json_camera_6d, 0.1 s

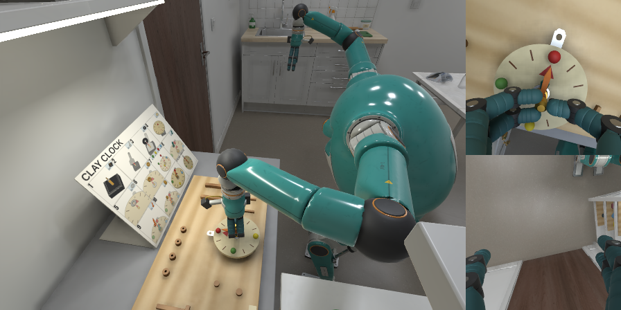R 322 -483 1249, 3 79 61, -37 57 -73, 126, tips 0 -75 146, 12 74 147, -12 74 147. L 6 207 674, 3 80 60, -8 -60 80, 4, tips 0 12 129, 12 -9 130, -12 -10 130. Base. Camera 645, -3 -79 -61
{"right": {"position": [0.322, -0.483, 1.249], "rotation": [0.931, 0.203, -0.305, -0.365, 0.572, -0.735], "gripper": 0.126, "thumb": [0.000, -0.075, 0.146], "index": [0.012, 0.074, 0.147], "middle": [-0.012, 0.074, 0.147]}, "left": {"position": [0.006, 0.207, 0.674], "rotation": [-0.996, 0.074, -0.049, -0.084, -0.600, 0.795], "gripper": 0.004, "thumb": [0.000, 0.012, 0.129], "index": [0.012, -0.009, 0.130], "middle": [-0.012, -0.010, 0.130]}, "base": [0.000, 0.000, 0.000]}

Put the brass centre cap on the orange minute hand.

{"right": {"position": [0.322, -0.483, 1.249], "rotation": [0.930, 0.203, -0.305, -0.366, 0.572, -0.734], "gripper": 0.126, "thumb": [0.000, -0.075, 0.146], "index": [0.012, 0.074, 0.147], "middle": [-0.012, 0.074, 0.147]}, "left": {"position": [0.008, 0.208, 0.672], "rotation": [-0.996, 0.078, -0.046, -0.084, -0.598, 0.797], "gripper": 0.001, "thumb": [0.000, 0.010, 0.128], "index": [0.012, -0.007, 0.129], "middle": [-0.012, -0.008, 0.130]}, "base": [0.000, 0.000, 0.000]}
